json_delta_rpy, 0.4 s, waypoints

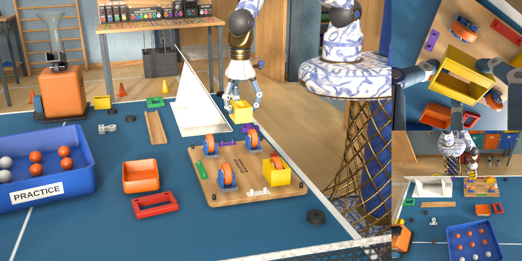R 525 267 168, 1 -1 -100, -2 100 -1, 56, tips 0 -34 146, 31 20 146, -33 19 146. Base. Camera 828 1405 566, -13 -92 -37, -99 16 -5

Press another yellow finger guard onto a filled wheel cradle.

{"arm": {"position": {"x": -46.7, "y": -13.6, "z": -33.1}, "rotation": {"roll": -0.1, "pitch": 0.8, "yaw": -0.3}, "grip": 0.29, "thumb": {"thumb_x": 0.0, "thumb_y": 18.0, "thumb_z": -6.2}, "index": {"index_x": -26.6, "index_y": -11.7, "index_z": -11.0}, "middle": {"middle_x": 27.1, "middle_y": -12.6, "middle_z": -10.1}}}
